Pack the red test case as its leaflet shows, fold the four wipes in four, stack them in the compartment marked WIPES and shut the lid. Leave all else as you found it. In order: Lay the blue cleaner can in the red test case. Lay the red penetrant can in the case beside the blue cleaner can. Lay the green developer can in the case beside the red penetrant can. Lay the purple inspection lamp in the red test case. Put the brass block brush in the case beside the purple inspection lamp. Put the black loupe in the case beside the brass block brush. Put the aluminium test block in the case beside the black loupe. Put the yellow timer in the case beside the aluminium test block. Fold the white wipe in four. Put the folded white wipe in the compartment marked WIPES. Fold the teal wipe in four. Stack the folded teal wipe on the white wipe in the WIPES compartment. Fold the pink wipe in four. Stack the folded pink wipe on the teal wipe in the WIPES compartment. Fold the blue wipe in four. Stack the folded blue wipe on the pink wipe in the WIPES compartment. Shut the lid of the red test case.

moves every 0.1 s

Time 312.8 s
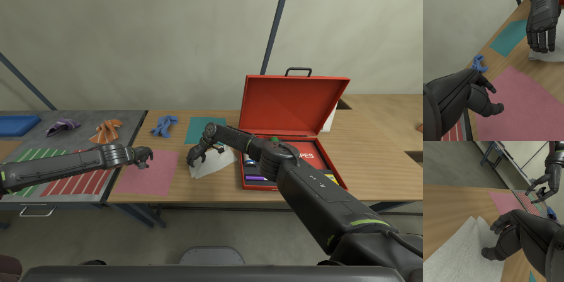C549 R482653344499600499410499457040t512513604i518566605m503566605r489566602l477568592e547584303 L430635335500600500483500401015t513480605i512441606m505463562r492466556l482467550e377559264 E500549

R501514498
R501510499
R501508499
R501506499
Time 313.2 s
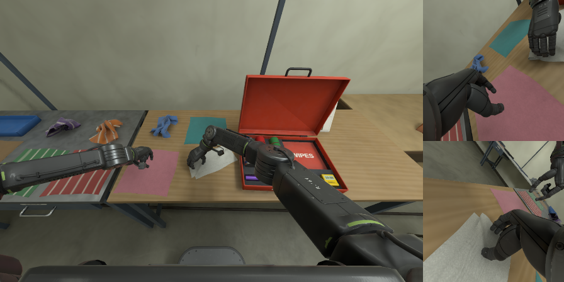C549 R482657344499600499410499457040t512513604i518566605m503566605r489566602l477568592e543586302 L430635335500600500483500401015t513480605i512441606m505463562r492466556l482467550e377559264 E500549

R501505498
R501503499
hold
hold
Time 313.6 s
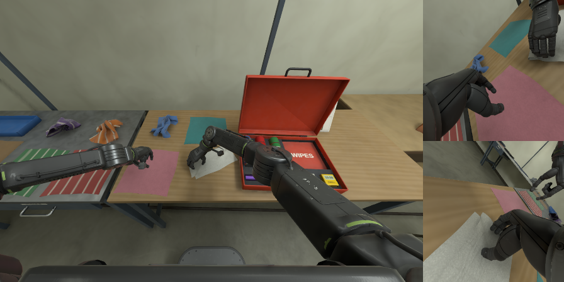C549 R482657345499600500410499457040t513513604i518565605m503565605r489566602l477568592e542587302 L430635335500600500483500401015t513480605i512441606m505463562r492466556l482467550e377559264 E500549

hold
hold
R502503498m500501501
R502503498500500501500t500503500i500497500m500498500r500498500l500498500
Rt500505500i500495500m500496500r500495500l500495500
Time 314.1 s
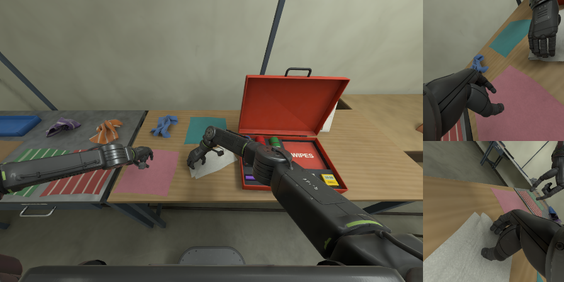C549 R482657345499600500410499457039t513513604i518565605m504565605r489565602l477567592e542587302 L430635335500600500483500401015t513480605i512441606m505463562r492466556l482467550e377559264 E500549

Rm500496500
Ri500495500m500496500r500495500l500496500
Ri500495500m500496500r500496500l500495500
Rt500505500i500495500m500496500r500496500l500495500
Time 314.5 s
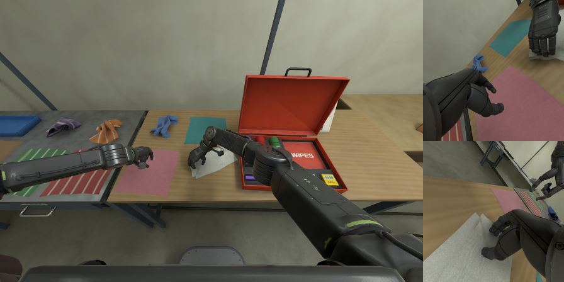C549 R482657345499600500410499457033t513514604i518559605m504559605r489559602l477560592e542587302 L430635335500600500483500401015t513480605i512441606m505463562r492466556l482467550e377559264 E500549

Rt500501500i500495500m500496500r500496500l500495500
Ri500495500m500496500r500496500l500495500
Ri500494500m500496500r500496500l500495500
Ri500494500m500496500r500496500l500495500
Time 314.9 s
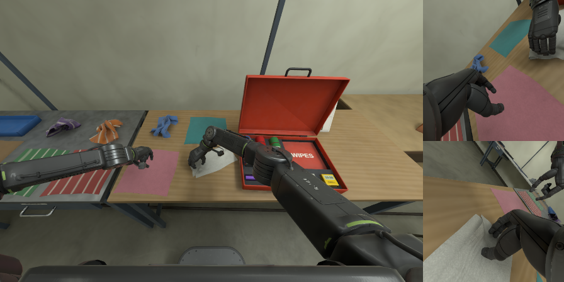C549 R482657345498600499410498457029t513513604i518556606m504554605r489554602l477554592e542587302 L430635335500600500483500401015t513480605i512441606m505463562r492466556l482467550e377559264 E500549

Rt500501500i500494499m500496500r500496500l500495500
Ri500499499m500496500r500496500l500495500
Rm500496500r500496500l500495500
Rm500496500r500496500l500494500
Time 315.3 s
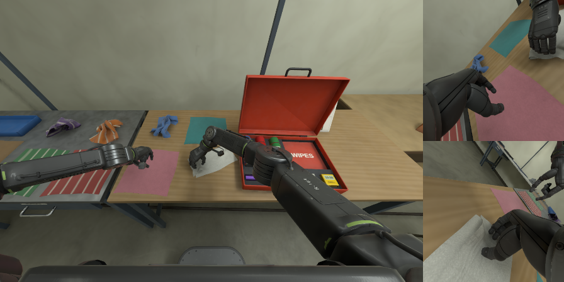C549 R482657345498600499410498457026t513514604i518555605m504550605r489549602l476548592e542587302 L430635335500600500483500401015t513480605i512441606m505463562r492466556l482467550e377559264 E500549

Rm500495500r500496500l500494500
Ri500501500m500495500r500495500l500494500
Rm500495500r500495500l501495500
Rm500495500r500495500
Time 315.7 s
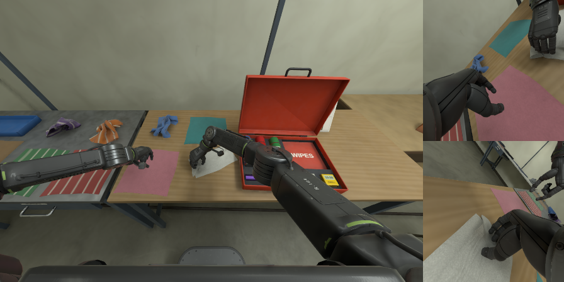C549 R482657345498600500410498457024t513513604i518556605m504545605r489543602l477541592e542587302 L430635335500600500483500401015t513480605i512441606m505463562r492466556l482467550e377559264 E500549

Rt500508500i500498500m500499500r500502500l500503500
Rt501517498i500494499m500498499l500506500
Rt502525494i499490497m500496497r500502500
Rt502525493i499488497m500494497r500499500l500501500
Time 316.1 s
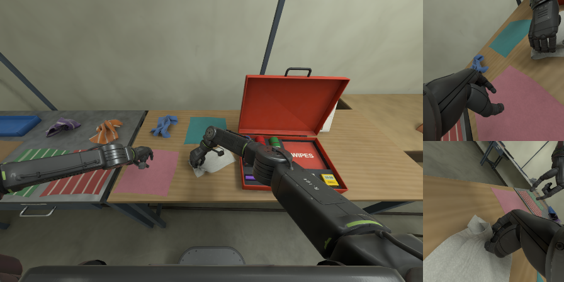C549 R482658345498600500410498457003t513530602i517549603m504542603r489545602l477546592e542587301 L430635335500600500483500401015t513480605i512441606m505463562r492466556l482467550e377559264 E500549

Rt502517495m500494499r500497500l500498500 L500499499
Rt501510497m500495499
Rt501512496i500494498m501494499r500497500l500497500
R502502499i500492498r500497500l500497500
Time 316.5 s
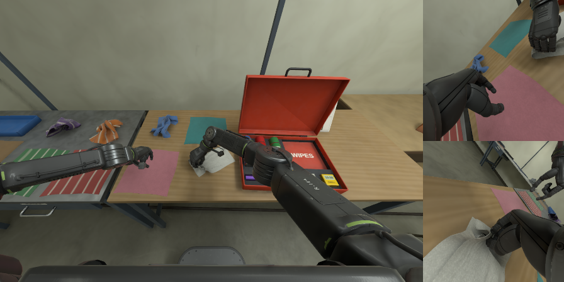C549 R482658345498600499410498457000t514532602i517547604m503540604r489542602l476543592e542587302 L430635335500600500483500401015t513480605i512441606m505463562r492466556l482467550e377559264 E500549

Rt501513495m501493498r500497500
Rt501514495l501498499
Ri500492497
Rl500499500
R503502499t501516494i500491497m500493497
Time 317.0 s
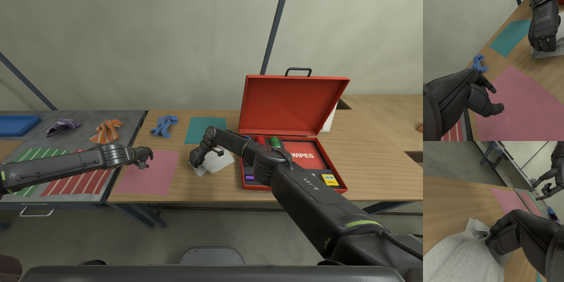C549 R482657345498600500410498457000t514531603i518546604m504539605r489539602l477540592e542587302 L430635335500600500483500401015t513480605i512441606m505463562r492466556l482467550e377559264 E500549

R503499499i499491497
R503496499500500499500
R504492498
R503489498
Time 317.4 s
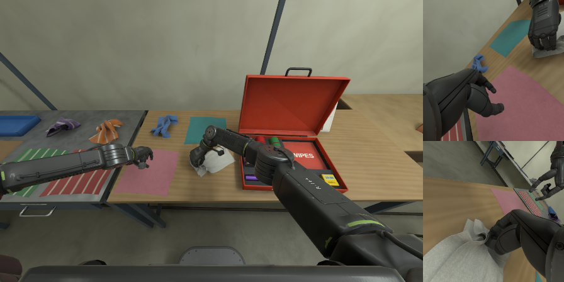C549 R482656344499600500410499457000t515531603i517545605m506540606r489539602l477540592e543586301 L430635335500600500483500401015t513480605i512441606m505463562r492466556l482467550e377559264 E500549

R503486498501500499500i499491496e510491505
R503485499e509490505
R504484500
R506484501
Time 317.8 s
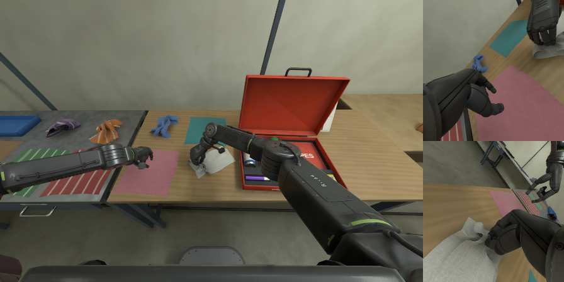C549 R483652345500600501410500457000t515531603i517545604m506539606r489539602l477540592e548584303 L430635335500600500483500401015t513480605i512441606m505463562r492466556l482467550e377559264 E500549

R507483502
R509482503
R510481503
R510481502
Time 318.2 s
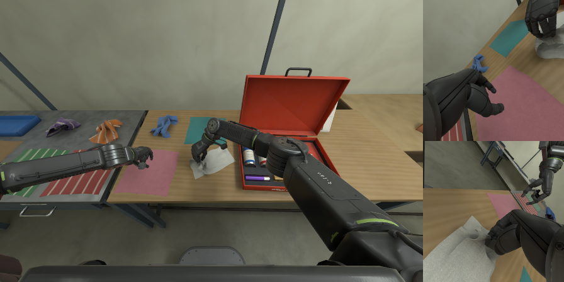C549 R486646346500600500410500457000t515531603i517545604m506539606r489539602l477540592e551581304 L430635335500600500483500401015t513480605i512441606m505463562r492466556l482467550e377559264 E500549

R511481503
R510483502
R509486502
R506489501
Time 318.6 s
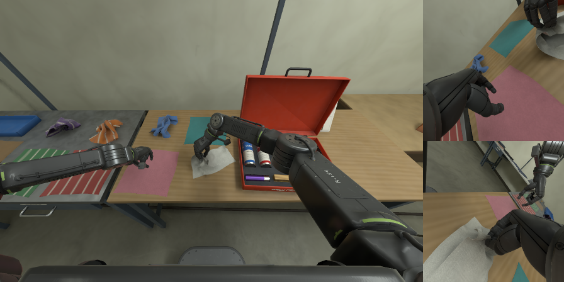C549 R489641347500600500410500457000t515531603i517545604m506539606r489539602l477540592e555579305 L430635335500600500483500401015t513480605i512441606m505463562r492466556l482467550e377559264 E500549

R504493500
hold
hold
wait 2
R500502498
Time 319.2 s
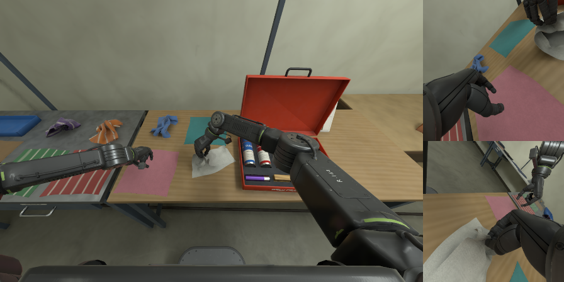C549 R489640347500600500410500457000t515531603i517545604m506539606r489539602l477540592e556578306 L430635335500600500483500401015t513480605i512441606m505463562r492466556l482467550e377559264 E500549

R499505497
R497508495
R496511493
R495512492
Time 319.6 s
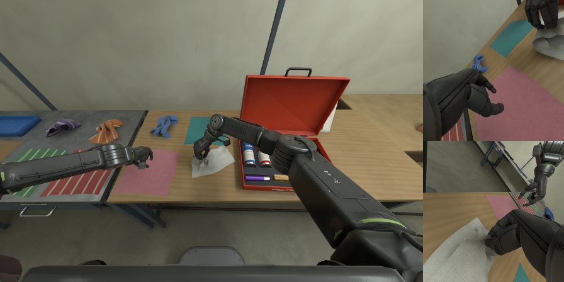C549 R488643346500600500410500457000t515531603i517545604m506539606r489539602l477540592e555579305 L430635335500600500483500401015t513480605i512441606m505463562r492466556l482467550e377559264 E500549

R495513492
R495514493
R496514493
R498513495e491504500
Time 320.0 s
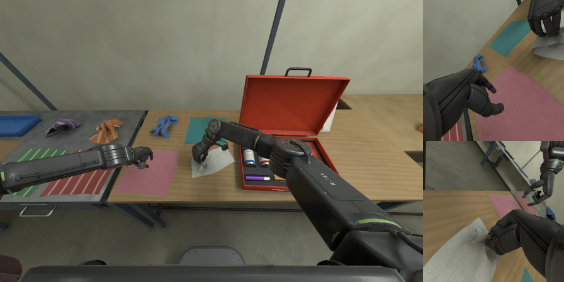C549 R486647344500600500410500457000t515531603i517545604m506539606r489539602l477540592e554582304 L430635335500600500483500401015t513480605i512441606m505463562r492466556l482467550e377559264 E500549

R500512497
R502512499
R503511499
R504512500
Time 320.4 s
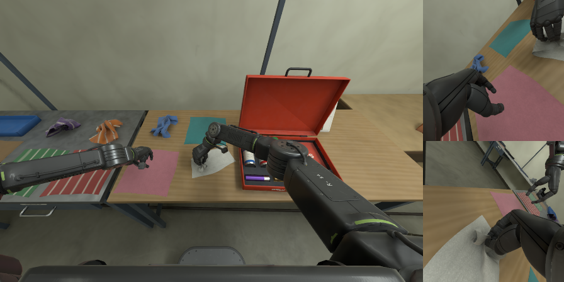C549 R486652344500600500410500457000t515531603i517545604m506539606r489539602l477540592e552583304 L430635335500600500483500401015t513480605i512441606m505463562r492466556l482467550e377559264 E500549

R505511500500500500500
R505509500
R504507500
hold
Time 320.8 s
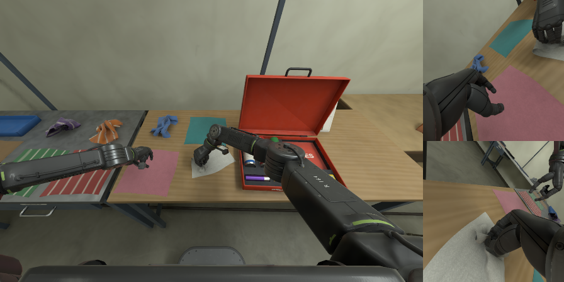C549 R487655344500600500410500457000t515531603i517545604m506539606r489539602l477540592e550585303 L430635335500600500483500401015t513480605i512441606m505463562r492466556l482467550e377559264 E500549

R501502499
hold
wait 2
Ri500492497
R501498499t499508497i500500499m497501499r499508502l498507502
